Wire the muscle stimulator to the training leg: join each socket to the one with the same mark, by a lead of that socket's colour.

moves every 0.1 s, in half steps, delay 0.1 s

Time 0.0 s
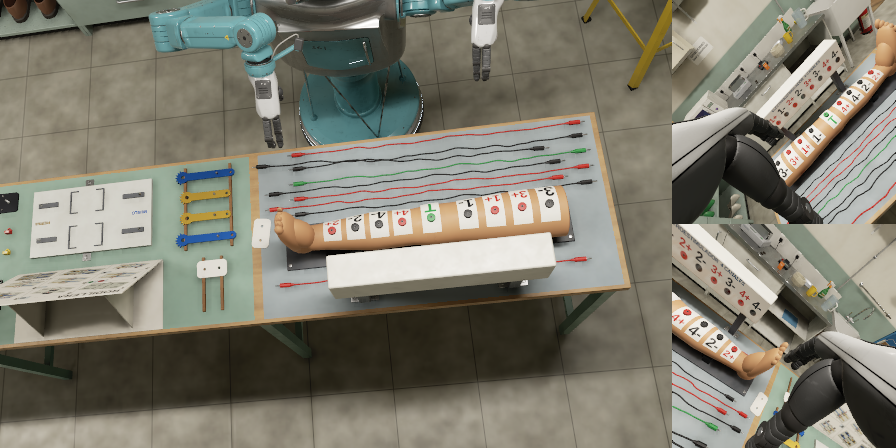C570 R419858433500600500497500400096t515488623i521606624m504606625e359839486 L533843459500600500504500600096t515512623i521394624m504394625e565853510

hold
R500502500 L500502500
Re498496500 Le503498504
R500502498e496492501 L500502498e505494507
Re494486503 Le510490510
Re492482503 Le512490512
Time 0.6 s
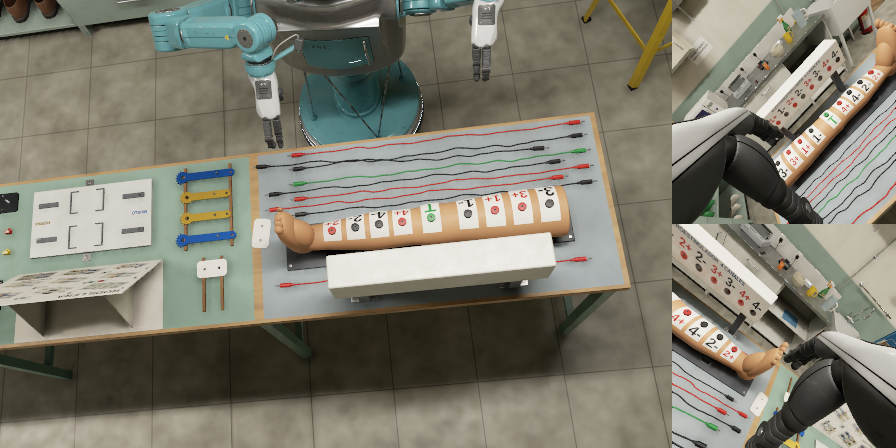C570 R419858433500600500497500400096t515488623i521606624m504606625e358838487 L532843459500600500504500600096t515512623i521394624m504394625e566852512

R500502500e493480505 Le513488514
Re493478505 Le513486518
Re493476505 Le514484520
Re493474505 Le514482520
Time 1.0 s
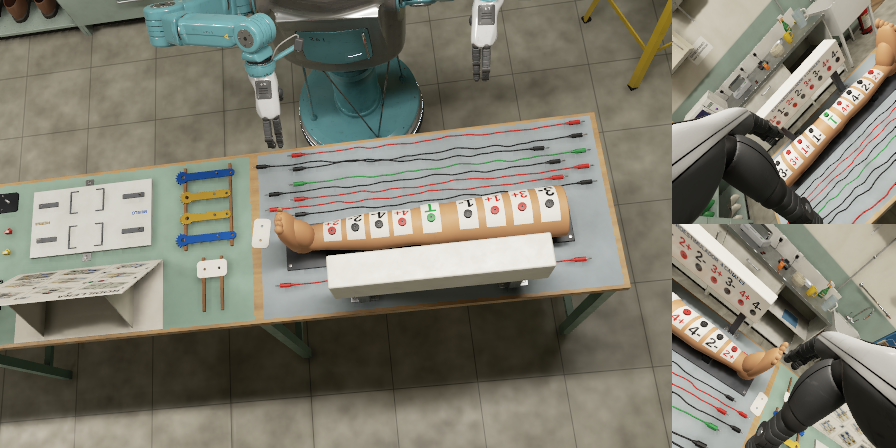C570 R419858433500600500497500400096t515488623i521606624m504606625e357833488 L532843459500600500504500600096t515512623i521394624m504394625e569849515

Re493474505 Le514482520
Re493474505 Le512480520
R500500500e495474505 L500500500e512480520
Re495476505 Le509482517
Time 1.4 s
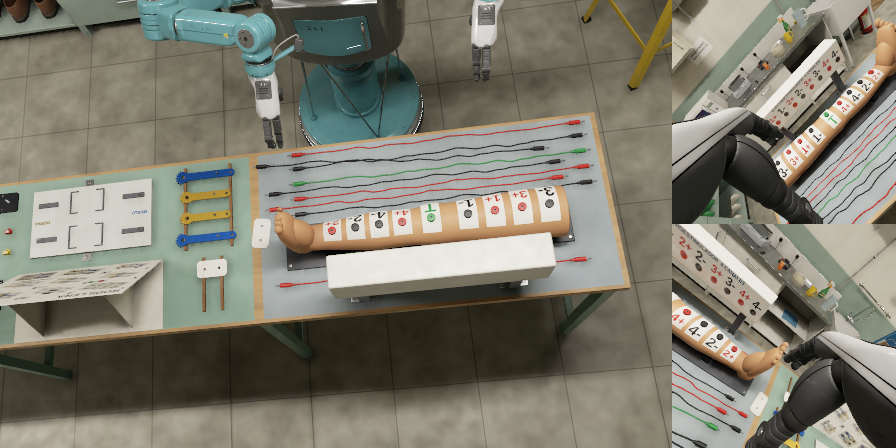C570 R419858433500600500497500400096t515488623i521606624m504606625e356828489 L533843458500600500503500600096t515512623i521394624m504394625e571845518

Re497480505 Le509484515
R500498500e498484502 L500500500e506488511
Re498486502 L500498500e504490509
Le501490506
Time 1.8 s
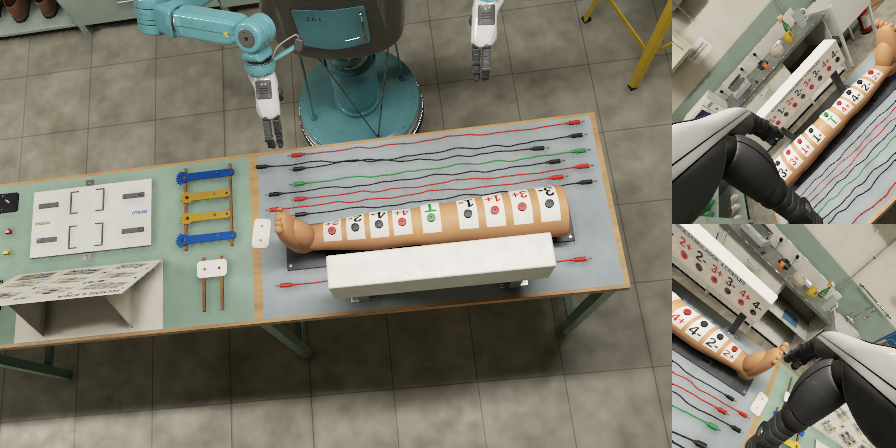C570 R419858433500600500497500400096t515488623i521606624m504606625e355823490 L532843459500600500504500600096t515512623i521394624m504394625e573841522

hold
hold
hold
hold
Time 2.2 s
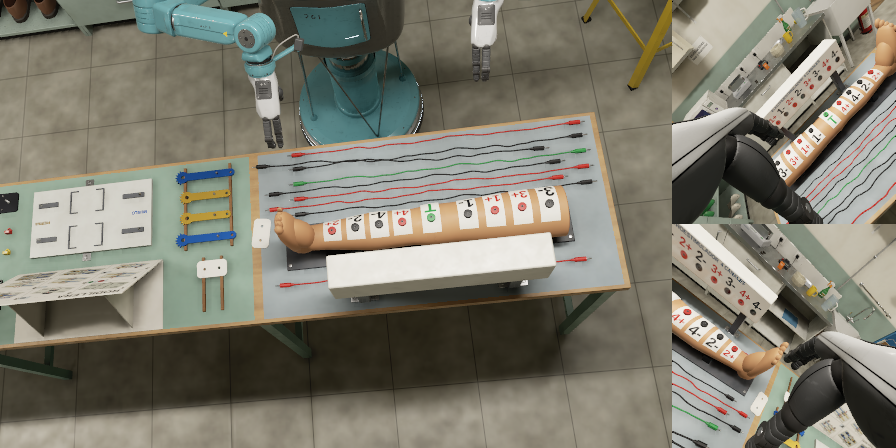C570 R419858433500600500497500400096t515488623i521606624m504606625e355823490 L532843459500600501504499600096t515512623i521394624m504394625e573841522

hold
hold
Li499500500m500507500
Li497500500m500533494
Li495500500m501556473
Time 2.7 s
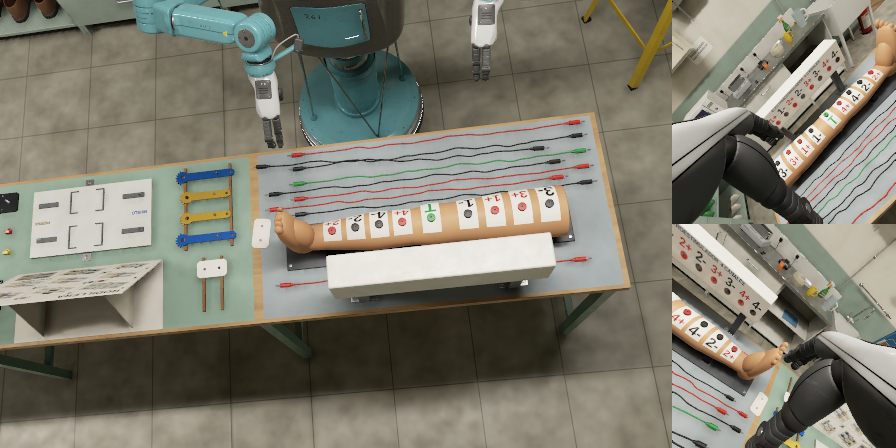C570 R419858433500600500497500400096t515488623i521606624m504606625e355823490 L532843459500600500504500600096t515512623i521394624m504395625e573841522

Li495500500m502552457
Lm503529460
hold
Lm500503491
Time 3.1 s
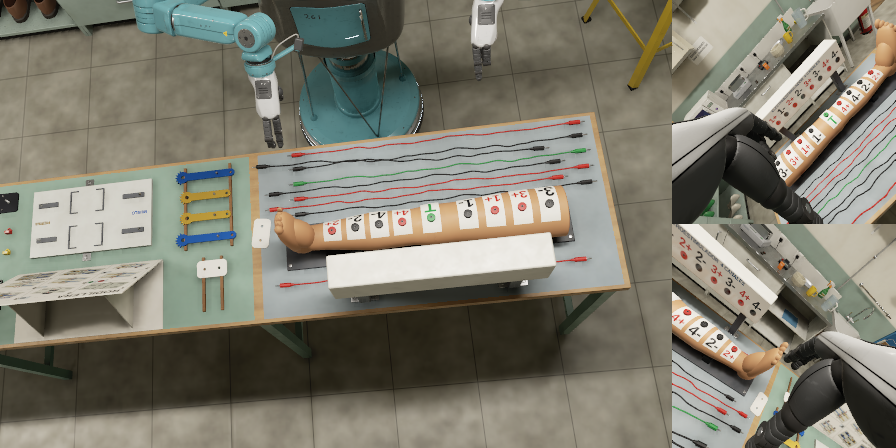C570 R419858433500600500497500400096t515488623i521606624m504606625e355823490 L532843459500600500504500600072t515512623i516395624m506455586e573841522

Lm500501494
hold
hold
hold
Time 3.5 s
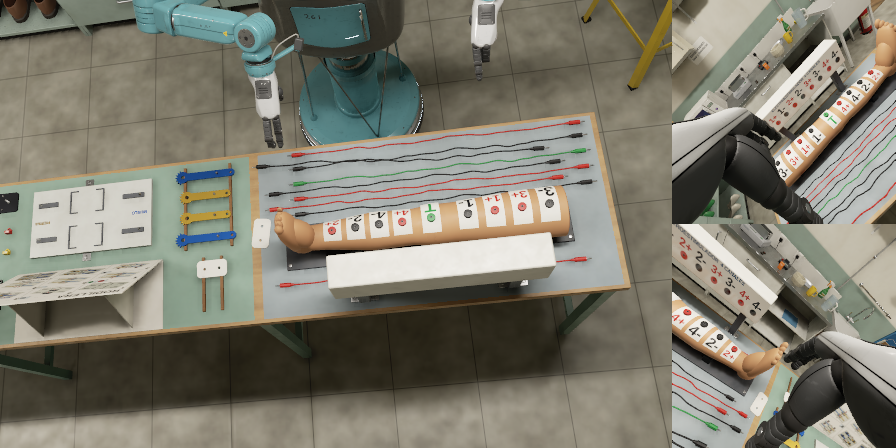C570 R419858433500600500497500400096t515488623i521606624m504606625e355823490 L532843459500600500504500600072t515512623i515395624m506457574e573841522

Rm500498500
Ri498500500m500481499
Ri496500500m500456485
Ri495500500m501444462
Rm502457456
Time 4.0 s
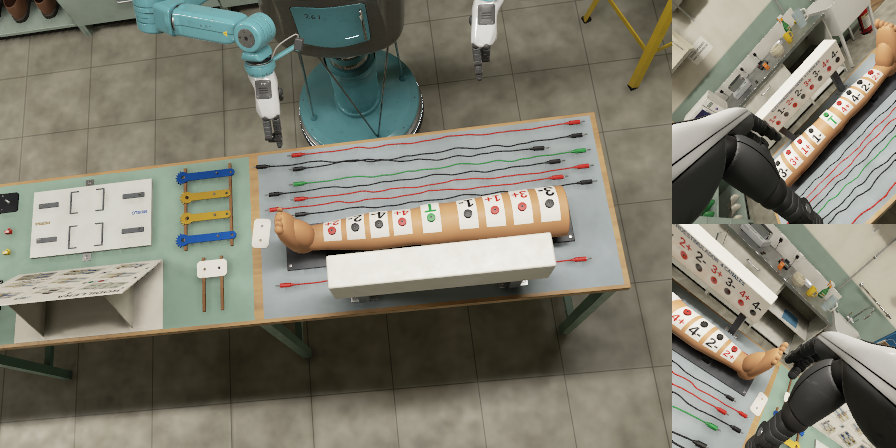C570 R419858433500600500497500400086t515488623i519605624m504574618e355823490 L532843459500600500504500600072t515512623i515395624m506457574e573841522

Ri498500500m502481468
hold
Rm501498493
Rm500500495
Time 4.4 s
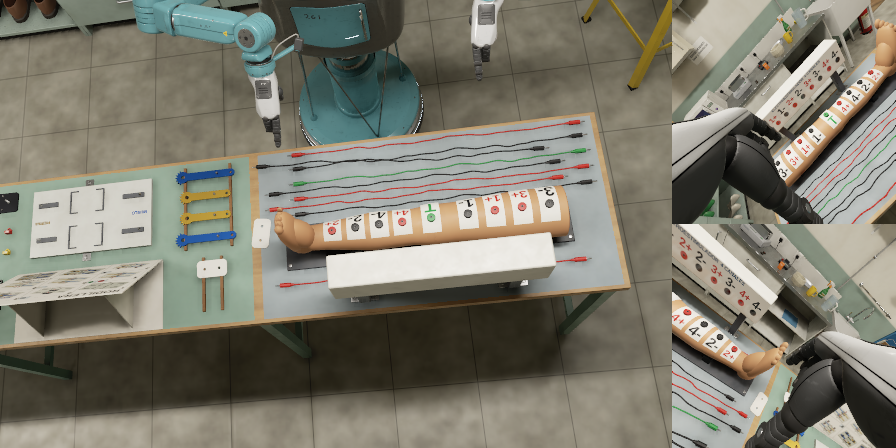C570 R419858433500600500497500400071t515488623i516605624m506544579e355823490 L532843459500600500504500600072t515512623i515395624m506457574e573841522

hold
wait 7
L498502498500502500500
L493504497500504500500
L489504496500506498500
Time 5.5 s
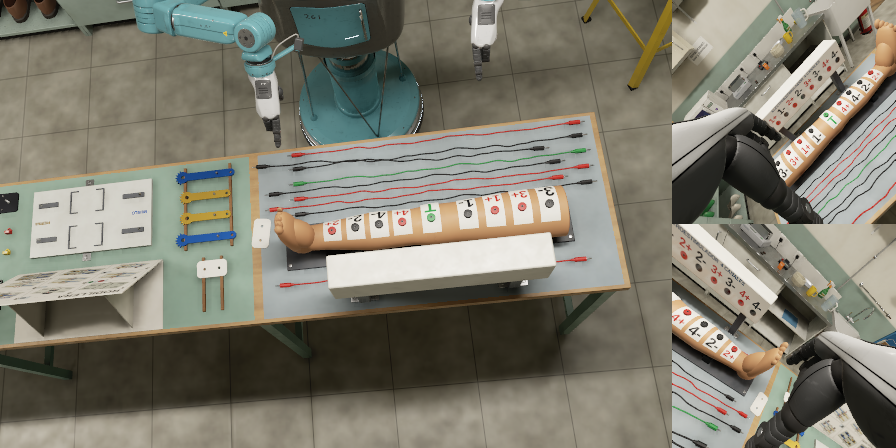C570 R419858433500600500497500400072t515488623i516605624m506544575e355823490 L532843459500600500504500600072t515512623i515395624m506457574e573841522

L487506494500508498500e498504486
L485508495500510498500e497506484
L482510493502512498500e497508482
L478510492500514498500e497508484
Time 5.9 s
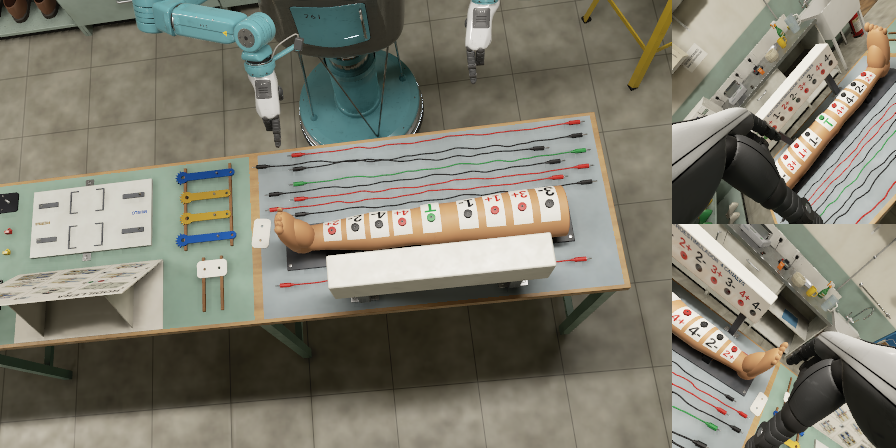C570 R419858433500600500497500400072t515488623i516605624m506544575e355823490 L529845457502600500511500599072t515512623i515395624m506457574e572842519

L476512492500514500500e497510482
L474514492500516500500e497510482
L472516491500518500500e497512480
L470518491500520500500e496516478
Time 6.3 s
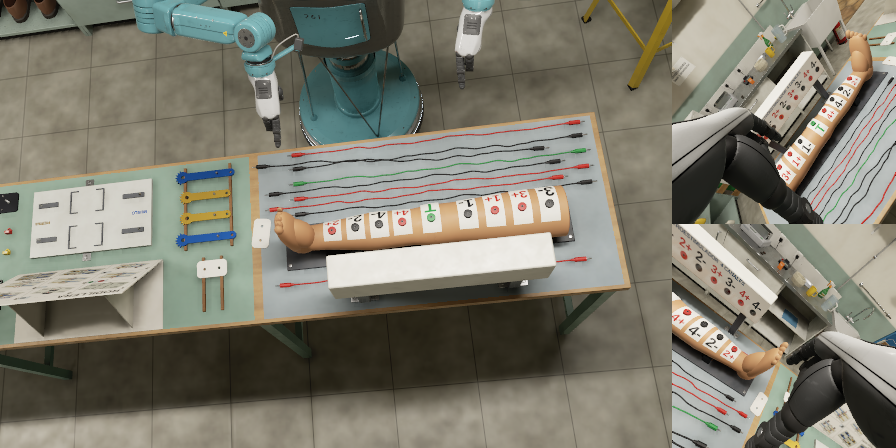C570 R419858434500600500497500400072t515488623i516605624m506544575e355823490 L525847456502600500520499598072t515512623i515395624m506457574e572843516

L468520491500522500500e496520476
L466522492500522502500e496520478
L466522492500522502500e496524476
L466524494499522504500e493528473
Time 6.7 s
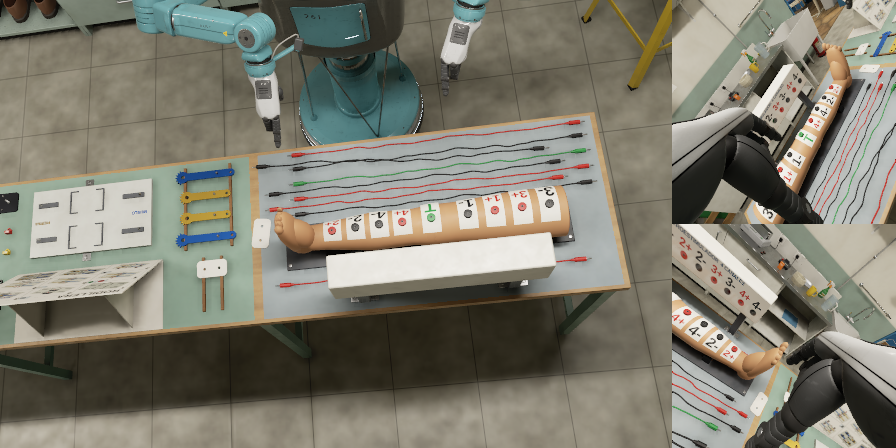C570 R419858433500600500497500400072t515488623i516605624m506544575e355823490 L518851454502600500535499594072t515512623i515395624m506457574e571847512

L466526494499524506500e496532476
Re500500500 L466526494499524506500e494534479
L467526496499524508500e495536481
L469528497498524511500e495546481
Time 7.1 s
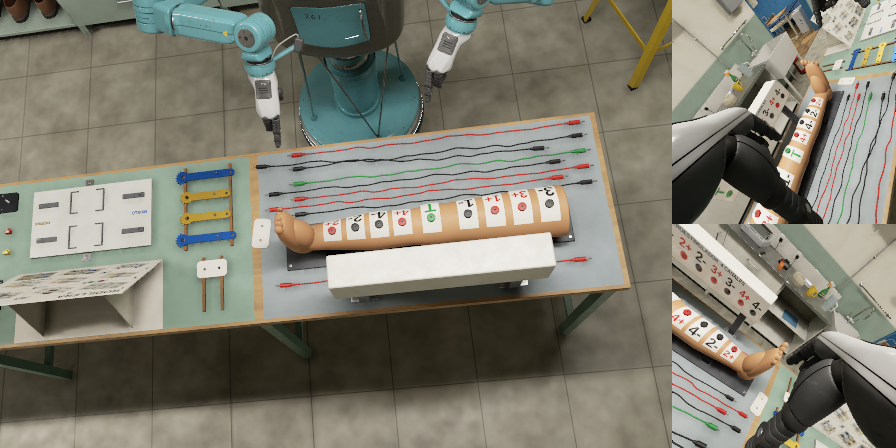C570 R419858434500600500497500400072t515488623i516605624m506544575e355823490 L510857452498600499553502585072t515512623i515395624m506457574e569856505

L471528499498522513500e495552483
L476528500496520513500e496552489
L478528502497520515500e497552494
L482528501497518515500e495554497
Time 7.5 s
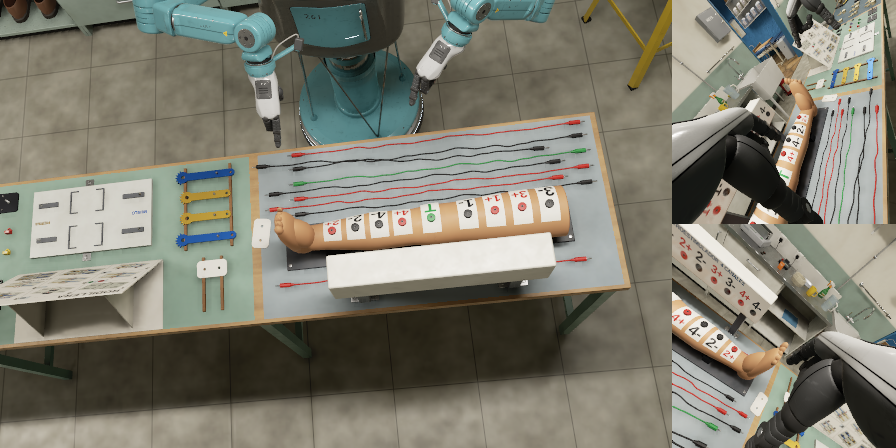C570 R419858433500600500497500400072t515488623i516605624m506544575e355823490 L504862452490599498564508576072t515512623i515395624m506457574e568864503

L488528502497516515500e496556503
L492528503495514517500e497560509
L496528503495510519500e499562514
L503528504495508517500e497560519
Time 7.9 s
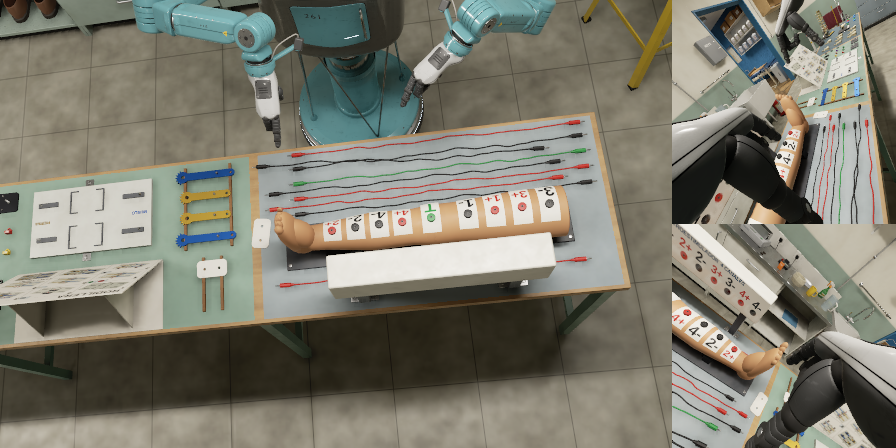C570 R419858434500600500497500400072t515488623i516605624m506544575e355823490 L501868453478597497571519568072t515512623i515395624m506457574e568876503

L509528505495506517500e496558523
L515528505495502517500e497558531
L521530504495500515500e498556537
L525530504494498513500e499552541
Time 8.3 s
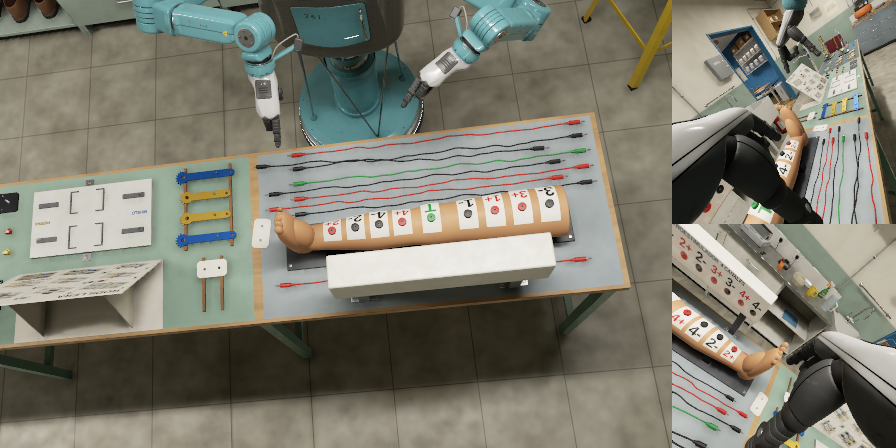C570 R419858434500600500497500400072t515488623i516605624m506544575e355823490 L502874453465593494571531564072t515512623i515395624m506457574e567888509

L530530507494494513500
L532530509494492511500
L537530512494490509500e500538555
L541530511495488507500e502530559
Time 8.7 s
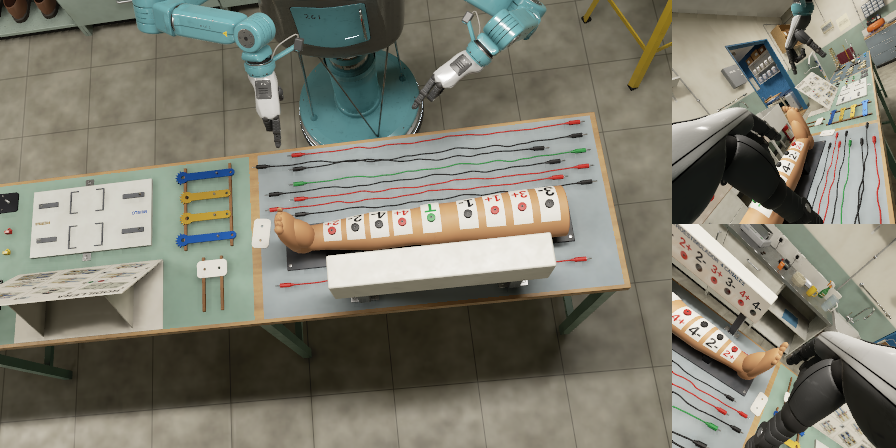C570 R419858433500600500497500400072t515488623i516605624m506544575e355823490 L507880454456589488565541564072t515512623i515395624m506457574e567899518

L543530513494488503500e501524561
L545528514496488501500e501518561
L548526518496486499500e501514563
L546526520496486499500e501512563
